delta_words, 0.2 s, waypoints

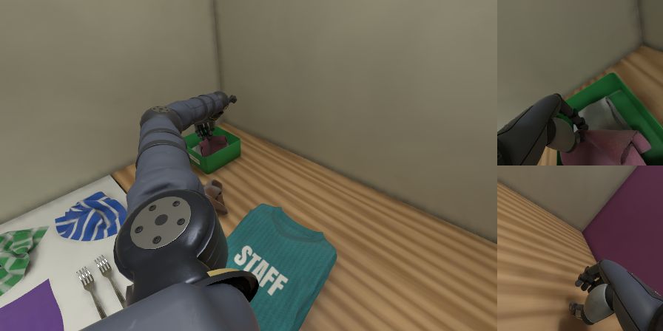R 476 510 -204, 25 97 8, 91 -26 32, 28, tips 15 25 124, 21 69 126, 4 69 125, -13 69 122, -28 71 109. L -187 467 796, -1 100 1, 81 2 -59, 0, tips 7 -36 124, 21 -47 124, 9 -54 128, -14 -50 123, -28 -49 110. Base. Head 63 39. Camera 597, 0 63 78, 100 0 0

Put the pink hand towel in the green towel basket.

R right 0 close 1t500500500m500500500r500500500l500500500 L left 10 down 11 away 9 tipaway 2 cw 1 tipleft 3 close 1t514459478i498519489m496517491r502508496l500500500 B500500500
